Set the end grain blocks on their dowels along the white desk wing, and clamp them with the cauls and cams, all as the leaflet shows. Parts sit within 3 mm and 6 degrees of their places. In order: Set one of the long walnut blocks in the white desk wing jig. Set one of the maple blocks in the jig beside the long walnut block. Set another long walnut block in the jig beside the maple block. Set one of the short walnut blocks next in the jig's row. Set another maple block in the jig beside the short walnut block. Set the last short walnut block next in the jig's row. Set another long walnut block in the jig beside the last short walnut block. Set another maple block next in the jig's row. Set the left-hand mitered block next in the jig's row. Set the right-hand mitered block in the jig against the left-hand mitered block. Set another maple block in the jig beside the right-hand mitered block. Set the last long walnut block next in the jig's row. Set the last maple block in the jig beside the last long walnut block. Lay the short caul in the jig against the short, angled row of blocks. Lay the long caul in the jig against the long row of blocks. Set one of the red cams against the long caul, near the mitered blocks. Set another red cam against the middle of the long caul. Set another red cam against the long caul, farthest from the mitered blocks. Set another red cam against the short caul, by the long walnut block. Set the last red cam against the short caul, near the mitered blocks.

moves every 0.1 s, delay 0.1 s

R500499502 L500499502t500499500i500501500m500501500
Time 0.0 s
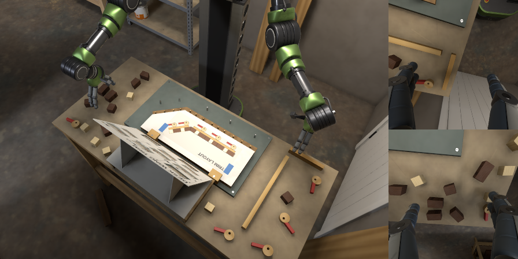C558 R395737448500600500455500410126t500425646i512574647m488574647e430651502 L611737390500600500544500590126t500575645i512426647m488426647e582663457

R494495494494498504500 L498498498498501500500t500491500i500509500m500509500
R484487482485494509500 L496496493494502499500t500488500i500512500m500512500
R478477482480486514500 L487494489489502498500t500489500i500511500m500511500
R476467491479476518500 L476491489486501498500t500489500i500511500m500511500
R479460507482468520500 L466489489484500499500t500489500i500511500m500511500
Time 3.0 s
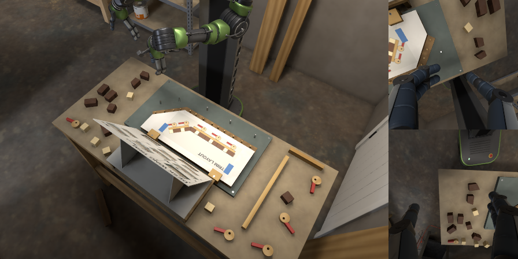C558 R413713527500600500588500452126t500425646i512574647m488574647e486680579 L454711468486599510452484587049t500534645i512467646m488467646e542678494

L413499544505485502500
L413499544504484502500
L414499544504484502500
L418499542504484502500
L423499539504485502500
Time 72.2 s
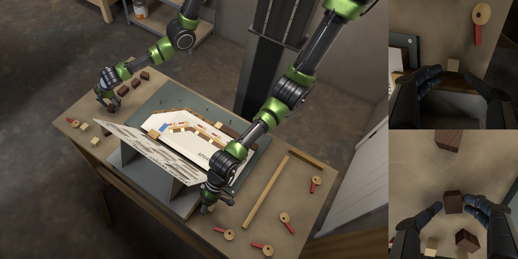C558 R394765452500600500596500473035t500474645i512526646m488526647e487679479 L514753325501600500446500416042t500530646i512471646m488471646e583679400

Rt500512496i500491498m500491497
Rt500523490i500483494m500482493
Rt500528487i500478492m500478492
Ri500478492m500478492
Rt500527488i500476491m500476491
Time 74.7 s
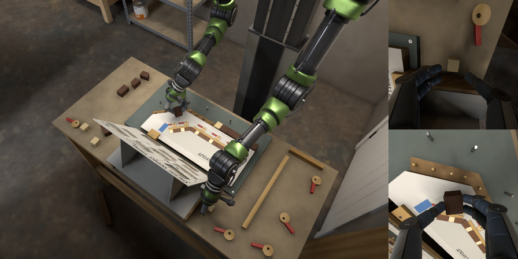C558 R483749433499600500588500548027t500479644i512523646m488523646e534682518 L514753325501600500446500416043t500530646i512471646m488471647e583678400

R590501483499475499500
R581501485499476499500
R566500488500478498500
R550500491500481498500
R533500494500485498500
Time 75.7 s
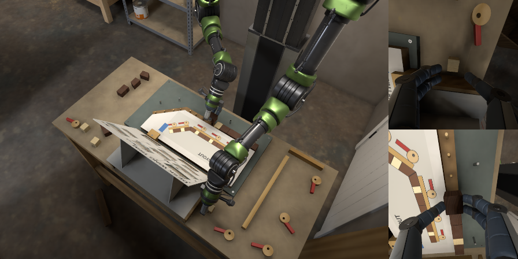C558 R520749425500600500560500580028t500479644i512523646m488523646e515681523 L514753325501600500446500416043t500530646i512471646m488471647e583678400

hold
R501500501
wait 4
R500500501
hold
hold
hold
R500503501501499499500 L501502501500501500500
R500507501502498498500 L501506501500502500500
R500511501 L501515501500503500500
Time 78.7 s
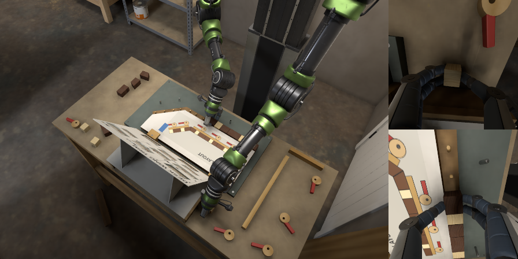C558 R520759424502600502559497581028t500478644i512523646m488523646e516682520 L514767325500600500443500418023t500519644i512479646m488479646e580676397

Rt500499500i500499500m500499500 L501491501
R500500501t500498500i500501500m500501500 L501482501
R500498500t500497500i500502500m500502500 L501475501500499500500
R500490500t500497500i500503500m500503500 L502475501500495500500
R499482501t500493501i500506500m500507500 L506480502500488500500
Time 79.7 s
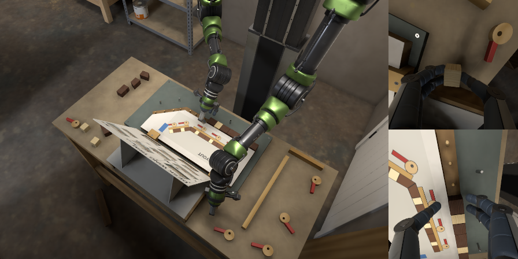C558 R513753428502600502565497576047t500468645i512531646m488532646e518681524 L519758327500600500479500402023t500519644i512479646m488479646e583679402

R419499541500529501500 L513509503499469500500
R415499544500531502500 L508516502
R413500545501532502500 L504522501500491499500
R413500546501532503500 L502521501
R412500545501532503500 L501517500t500481492i500518493m500519493
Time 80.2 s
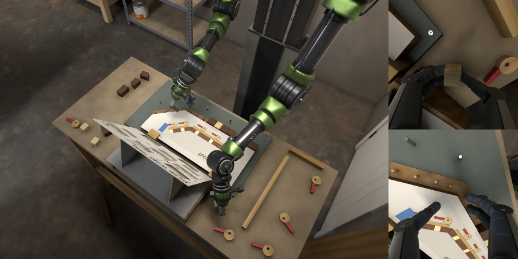C558 R482753443503600501589497546047t500467645i512532646m488532646e537679525 L523763328500600500513500401023t500519644i512479646m488479646e581678401

R412499546501531503500 L501510501t500493498i500506498m500507498
R411499546501531502500 L500505501t500501500i500499500m500499500
R411499547501531502500 Lt500502500i500498500m500498500
R411499547501532502500 L501499501t500503500i500497500m500497500
R412499546501532502500 L501490501t500503500i500496500m500496500
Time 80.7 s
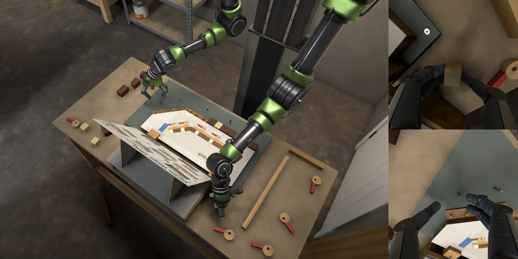C558 R449753459502600500600498506047t500467645i512532646m488532646e541683505 L523767328500600500513500401028t500522644i512477646m488477647e579677399

R413499545501532502500 L501480501t500505500i500496500m500495500
R416499543501532502500 L501467501t500510501i500492500m500491500
R423499540500532502500 L501458501500499501500m500493500
R435498534500530502500 L501460501500493502500t500507501
R449498527500528501500 L502468501500485503500
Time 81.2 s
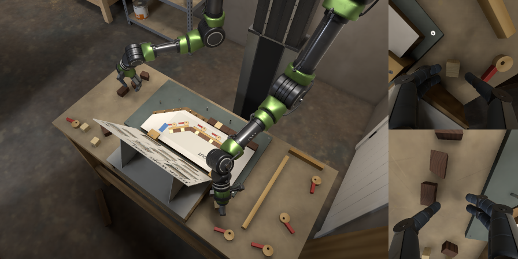C558 R417754476501600500594499465047t500467645i512532646m488532646e519686492 L523757328500600499513499401046t500532645i512469646m488468647e582679402

R465498518501522501500 L502480501501472505500
R479498511501515501500 L502490500501459506500
R490498505501509501500 L502496500502449508500
L502498500503443509500
L503499500505441510500
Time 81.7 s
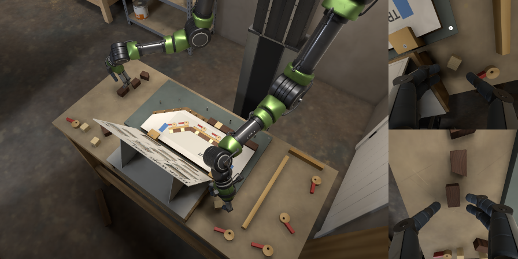C558 R405753482500600500582500443047t500467645i512532646m488532646e504685489 L523751328492600499555503416049t500534645i512468646m488467647e581678401

L503499500506440510500
L503499500508440510500
L503499500510442510500
L503499500510450509500
L503499500508461507500
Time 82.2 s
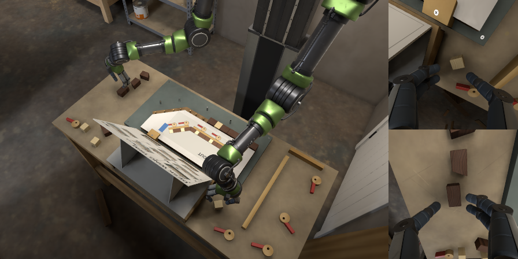C558 R405753482500600500582500442047t500467645i512532646m488532646e504685489 L523751328479598497596520480049t500534645i512468646m488467647e577675395

L503499500506474505500
L502499500504484503500
L501499500502491502500
hold
hold
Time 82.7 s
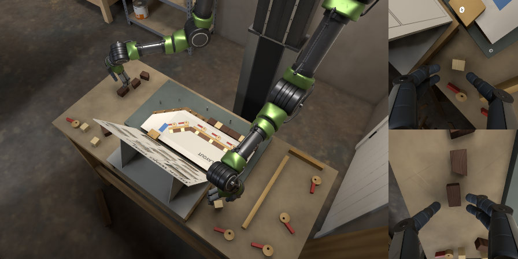C558 R405753482500600500582500442047t500467645i512532646m488532646e504685489 L523751328475597496596525512049t500534645i512468646m488467647e577673391

hold
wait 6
R501501499 L501502501
R501504498500499500500 L501507502
R500513497 L500517502
R500521497 L500528502
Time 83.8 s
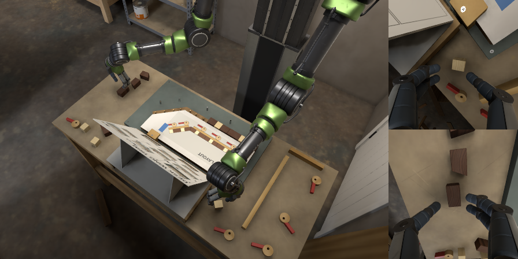C558 R405754481500600500582500443047t500467645i512532646m488532646e504685489 L523752328475597496596526513049t500534645i512468646m488467647e577673391

R500528498 L501536502
R501529499 L501539501500500501500
R501524500 L501531501
R501516501499500500500t500504500i500496500m500496500 L502522501t500496500i500504500m500504500
R501509501t500512500i500488500m500488500 L502511501t500488500i500512500m500512500
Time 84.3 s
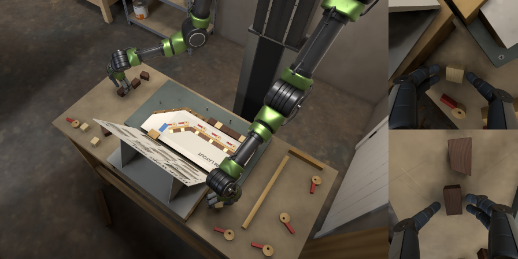C558 R405764481500600500582500443047t500467645i512532646m488532646e501684488 L523765329474597497596526512049t500534645i512468646m488467647e573669387

R502504501 L502505501t500493499i500505499m500506499
Rt500507498i500495499m500494499 Lt500498500i500502500m500502500
Rt500517494i500487496m500487496 Lt500500501i500501500m500505500
Rt500527487i500480492m500480492 Lt500488497i500509498m500510498
Rt500527488i500478492m500478492 Lt500476491i500518495m500518494
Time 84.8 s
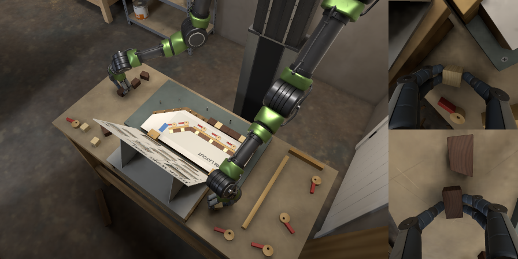C558 R405766481500600500582500443029t500477644i512523646m488523646e500684488 L523767329474597496596526512035t500527646i512474646m488475647e572668385

Rt500527487i500477491m500477491 Lt500469486i500523492m500523491
Rt500526488i500476491m500476491 Lt500473488i500521493m500521492
Li500522492m500522492
Li500521493
R501495500 L501495500m500521492
R501488500 L501489500
R501474500 L501475500t500475489
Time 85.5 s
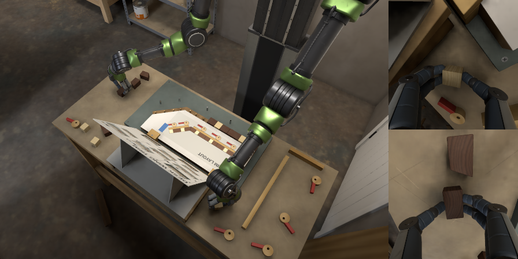C558 R405766481500600500582500443028t500479644i512523646m488523646e500684488 L523767329474597496596526512029t500523644i512477646m488477646e572668385

R504462498500499500500 L501462501
R512457491500495500500 L501456501
R524459481500490500500 L502459501m500521493
R542471467500482500500 L502471501
R557483456500475500500 L502483500
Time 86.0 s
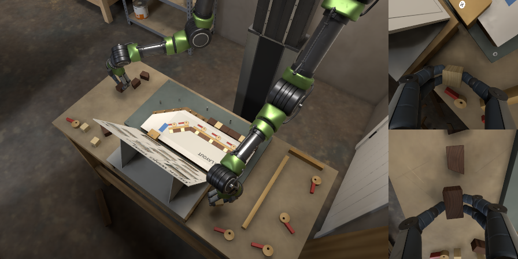C558 R407753478500600500584500446027t500479644i512523646m488523646e506685489 L523755329474597496596526512029t500523644i512477646m488477646e576673390

R571492449500470500500
R579497448500467500500
R584498450500466500500
R587499454499466500500
R589500458499466499500
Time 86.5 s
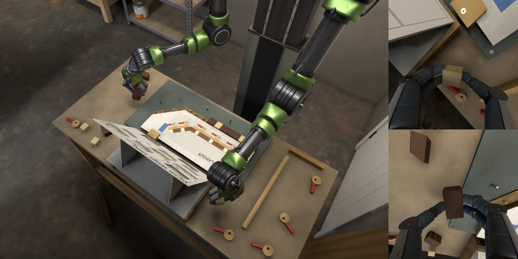C558 R432749460500600501598501481027t500479644i512523646m488523646e527686495 L523751328474597496596526513029t500523644i512477646m488477646e577673391

R590500461499466499500 L500499501
R591500464499466499500
R593500466499466499500
R594500469499466499500
R594500472499466499500
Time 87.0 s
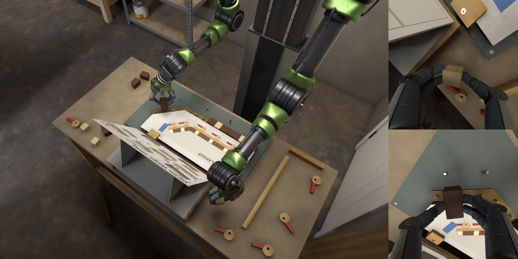C558 R466749444499600501597501525027t500479644i512523646m488523646e539682514 L523751329474597496596526512029t500523644i512477646m488477646e577673391

R591501476499466499500t500525490
R585501479499466498500
R573501484499466498500
R560500487499468498500
R542500492500475499500
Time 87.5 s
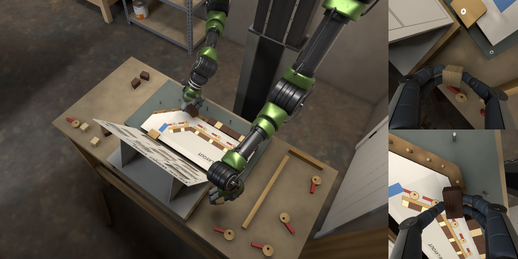C558 R499749435499600500576501564028t500478644i512523646m488523646e527678530 L523751329474597496596526512029t500523644i512477646m488477646e577673391

R526500495500484499500
R513500498500491499500
Lt500476490
hold
hold
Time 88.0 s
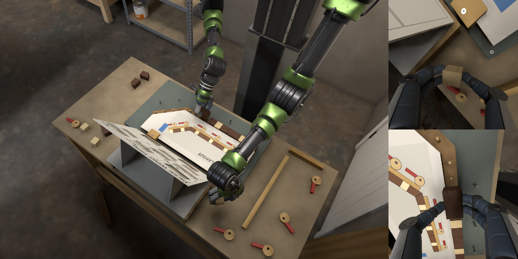C558 R510749432500600500560500580028t500478644i512523646m488523646e521678531 L523751329474597496596526512029t500523644i512477646m488477646e577673391

hold
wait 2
R501500501
R501501501
hold
hold
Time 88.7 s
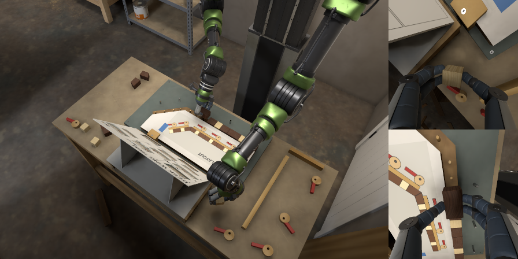C558 R510749432500600500559500581028t500478644i512523646m488523646e521678531 L523751329474597496596526512029t500523644i512477646m488477646e577673391

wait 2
R501502501501500499500
R501506500501500498500
R501510500
R501513500501500499500
R502513499
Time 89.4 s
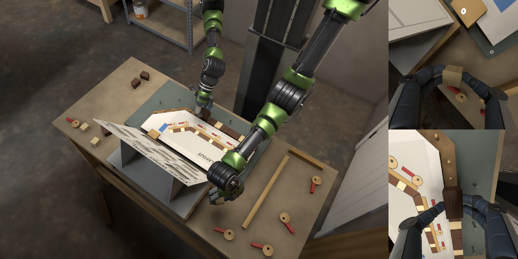C558 R510751432502600501559498581028t500478644i512523646m488523646e522678531 L523751329474597496596526512029t500523644i512477646m488477646e577673391

R502513499
R502510498
R501508499
R501506499
R501505500
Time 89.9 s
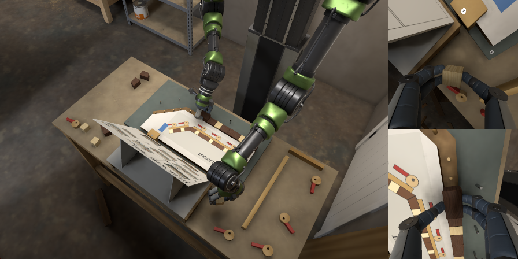C558 R510756432502600502559497581028t500478644i512523646m488523646e521679529 L523751329474597496596526512029t500523644i512477646m488477646e577673391

R501506500
R501506501
R501505501
R500504501
hold
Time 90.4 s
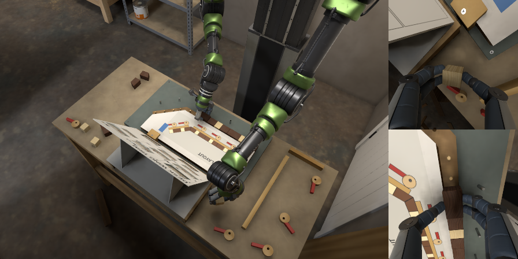C558 R510758432502600502559497581028t500478644i512523646m488523646e521679528 L523751329474597496596526512029t500523644i512477646m488477646e577673391

hold
hold
R501501501t500519493i500481493m500481493 L504499505500499500500
Rt500507498i500493498m500493498 L510499511500497500500
R501500501t500499500i500501500m500501500 L522499527500493500500
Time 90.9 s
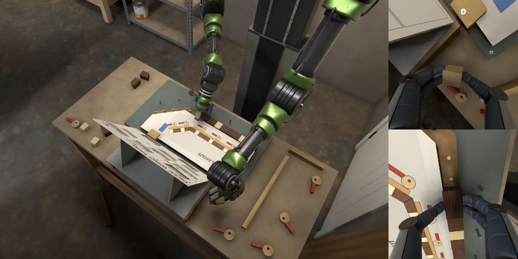C558 R510759432502600502559497581028t500478644i512523646m488523646e522679528 L523751329474597496596526513029t500523644i512477646m488477646e577673391

R501497500t500498500i500502500m500502500 L535499543500488500500
R501490501t500497500i500503500m500503500 L548499559499483501500
R501482503t500496500i500503500m500503500 L556499568498480502500
R500481512t500492501i500506500m500506500 L559499571497479503500
R500485524 L559499572497478504500
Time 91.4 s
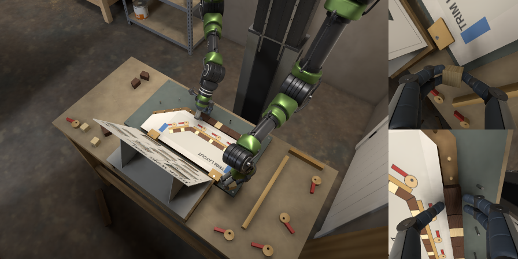C558 R510756432502600502559497581036t500474644i512527646m488527646e521679529 L538751347474596490591528530029t500523644i512477646m488477646e592683407

R499492543499499501500 L558499571498478504500
R498496558m500502500 L557499570499477503500
R497499564 L552498563500478502500
R497500560499499501500t500499500 L544499554501479501500
R498500547499499501500 L532499538501483501500
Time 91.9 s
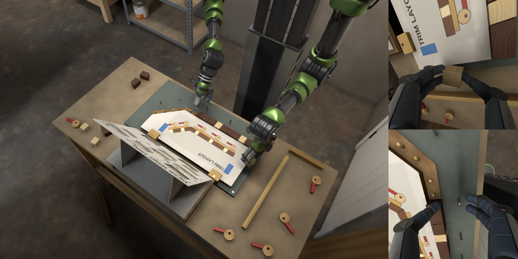C558 R509753449501600501558499581047t500468645i512531646m488532646e523672543 L559751372475595480578532554029t500523644i512477646m488478646e617686434

R499500532499499501500 L520500524501488501500
R500500517 L510500512501493501500
R500500508
hold
L501500500
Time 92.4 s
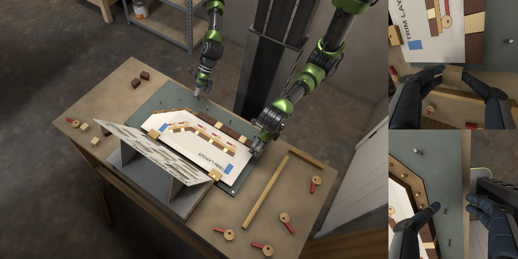C558 R509753460500600500558500582047t500467645i512531646m488532646e526664553 L566751380476595478569532564029t500523644i512477646m488478646e626683444

hold
hold
R500500500
Lt500477491i500521492
L500500499
hold
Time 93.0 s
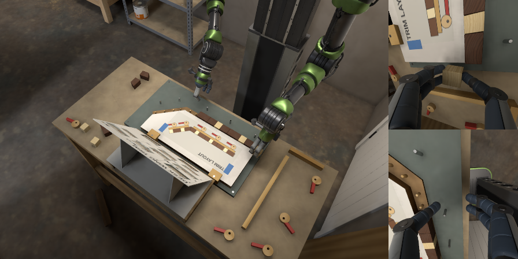C558 R509753460500600500558500582047t500467645i512531646m488532646e526664554 L566751380476595478569532565029t500523644i512477646m488478646e626683444

L500501499
hold
hold
hold
hold
B500496501
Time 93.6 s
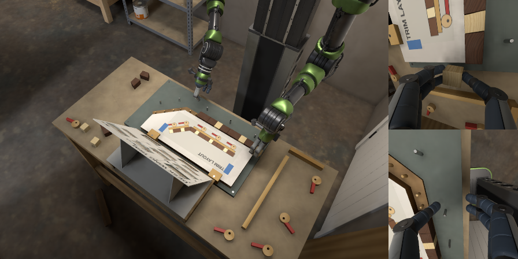C558 R509753460500600500558500582047t500467645i512531646m488532646e526664553 L566751380476595478569532565029t500523645i512477645m488478646e625683444

B499488503
B498478506
B497470508
B497461510
B496454511
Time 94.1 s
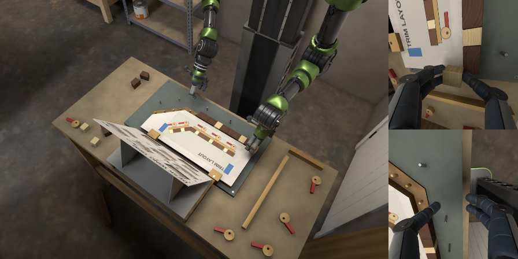C558 R503753465500600500556500583047t500467645i512531646m488532646e520664558 L561751386477595478568532566029t500523645i512477645m488478646e620683450

B496447513
L499499500 B496443515
B496438516
B495435516
B495433517
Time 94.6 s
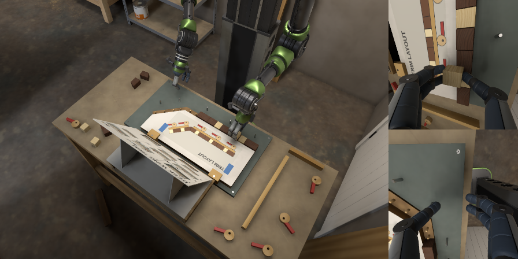C558 R481753480500600500552500585047t500467645i512531646m488532646e494664573 L543751404478595476565532569029t500523645i512477645m488478646e600683470

B495433517
B495433517
B495435517
B496438516
B496442515
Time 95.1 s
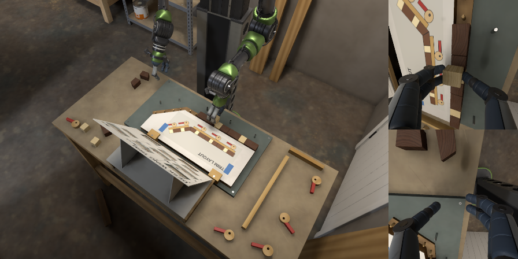C558 R454753497500600500547500589047t500467645i512531646m488532646e462664590 L521751425480595475560532573029t500523645i512477645m488478646e574683493

B496448513
B497454512
B497462510
B498470508
B498479505
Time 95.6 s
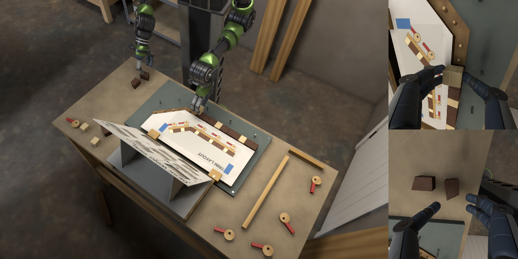C558 R434753507501600500543500590047t500467645i512531646m488532646e437664601 L504751438481595474557532575029t500523645i512477645m488478646e553683510

B499487503
hold
hold
hold
hold
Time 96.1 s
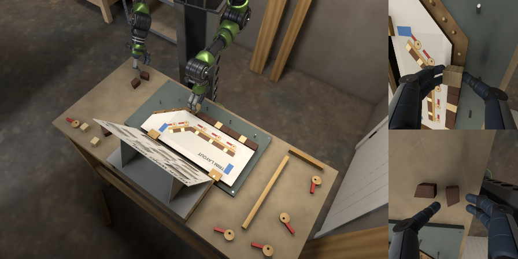C558 R431753508500600500542500591047t500467645i512531646m488532646e431664603 L502751440481595474556532576029t500523645i512477645m488478646e548683514

hold
hold
hold
hold
hold
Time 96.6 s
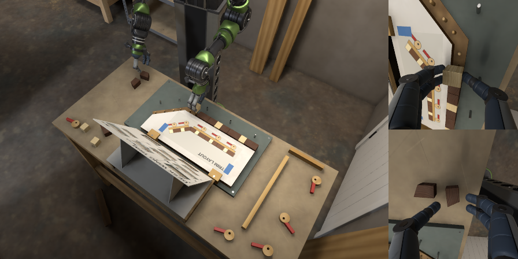C558 R431753509500600500542500591047t500467645i512531646m488532646e431664604 L501751440481595474556532576029t500523645i512477645m488478646e548683514

hold
hold
R500502499 L500504500500501500500
R500505499500501500500 L500508500501502500500
R500514498500502500500 L500512499502502500500
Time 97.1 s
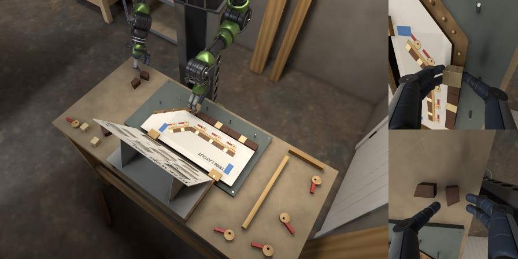C558 R431753508500600500542500591047t500467645i512531646m488532646e431664603 L501751440481595474557532576029t500523645i512477645m488478646e548683514

R500522498 L500513498504501499500
R500528498500502500500 L500514497505500498500
R500530500 L501513496505500497500
R500525500 L501510496
R500517500t500504500i500496500m500496500 L501508497503500498500
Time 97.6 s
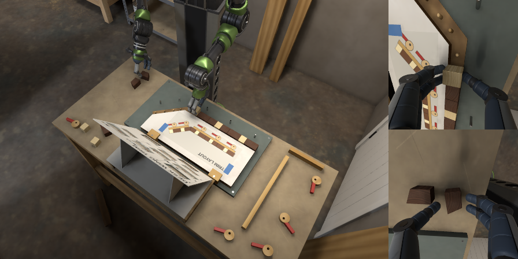C558 R431762508500600500544500590047t500467645i512531646m488532646e431666600 L501756439482596479558527577029t500523645i512477645m488478646e546684510

R500510500500500501500t500511500i500489500m500488500 L500506498
Rt500511500i500489500 L500506499502500499500
R501502500t500503500i500497500m500497500 L500506499502500499500
Rt500512496i500491497m500491497 L500507499502500498500
Rt500523490i500482494m500482493 L500506500
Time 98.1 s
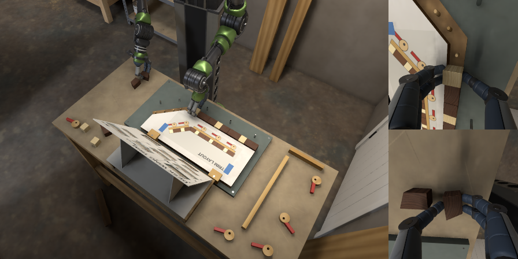C558 R431766508500600500544500590032t500475645i512524646m488524647e430668598 L501759439484597482559524577029t500523645i512477645m488478646e544685508

Rt500529487i500478492m500477492 L500505500502500499500
Rt500527488i500478492m500478492
Ri500477491m500477491
hold
hold
hold
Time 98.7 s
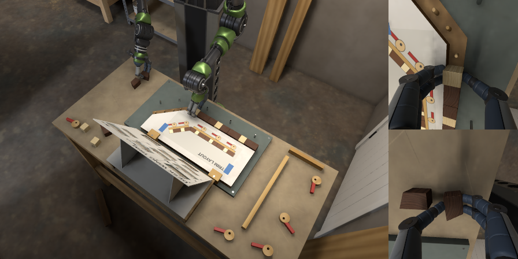C558 R431766508500600500544500590028t500478644i512523646m488523646e430668598 L501760439485597483559522578029t500523645i512477645m488478646e543685506

hold
R500499499
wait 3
R501496499 L501503500t500482494i500516495m500516495
R501489499 Lt500494499i500506499m500506499
R500475500 L501502500500500500500t500501500i500499500m500499500
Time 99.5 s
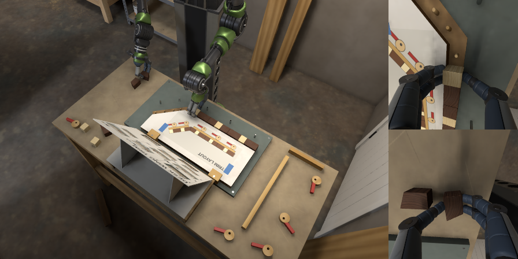C558 R431765508500600500544500590028t500478644i512523646m488523646e430668598 L501760439485597483559522578029t500524645i512477645m488478646e543685506

R498462499500502500500 L501499500t500502499i500498500m500498500
R492455499500509500500 L501490501496500502500t500502499i500496500m500496500
R483457498500518500500 L500480501493500504500t500503500i500496500m500495501
R469468497500532500500 L497474504492498506500t500507501i500492501m500492501
R455481497500546500500 L491475508494495506500i500494501m500493501
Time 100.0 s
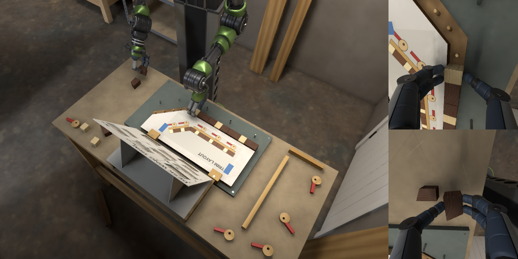C558 R429753507500600500550500586028t500478644i512523646m488523646e432665602 L501758439484597480559525577036t500527645i512474646m488475646e545685508

R445490496500556500500 L475483518499488505500
R439496495500561500500 L458491529504480505500i500498500
R436499494500564501500 L440496540509471504500
R434500494501565501500 L429499548512465504500i500499500m500499500
R433500494501566501500 L422499553514462504500
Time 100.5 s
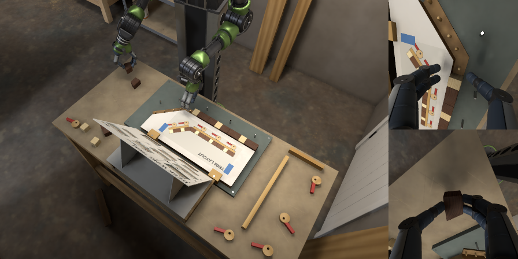C558 R410748506501600499594499535028t500478644i512523646m488523646e454671591 L491751446481595475542531585048t500533646i512468646m488468647e549684510

R433500495501565501500 L420500557515460503500
R434499495501565501500 L420499559515460503500
R436499495501565501500 L420500559514459502500
R440499495501566501500 L420500559513459502500
R446499495501565501500 L419500558513459501500
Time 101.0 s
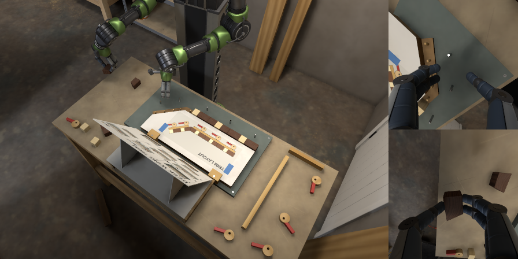C558 R385748504501600499588499452028t500478644i512523646m488523646e453683563 L461751466489598483493516598049t500533646i512468646m488467647e544686498

R455499496501561500500 L421501557512458501500
R466498497501554500500 L424501555511458500500
R478498499501540500500 L433502550510459499500
R488498500501526500500 L443502542509461499500
R496499501501514500500 L460501531508468499500
